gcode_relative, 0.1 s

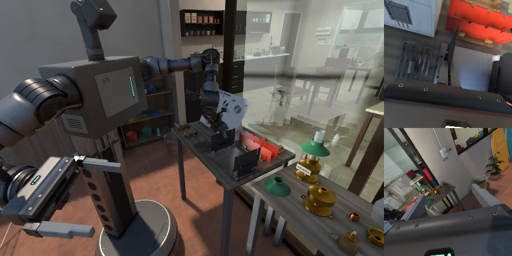R 444 -431 390, 93 32 -17, 28 -94 -21, 110. L 531 318 119, 33 37 -87, 75 -66 0, 3. Base. Camera 683 -586 634, -33 83 -45, 94 34 -4

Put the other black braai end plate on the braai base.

T2 G91 G1 X0.0 Y0.0 Z-5.9 A0.0 B0.0 C0.0 S0.0
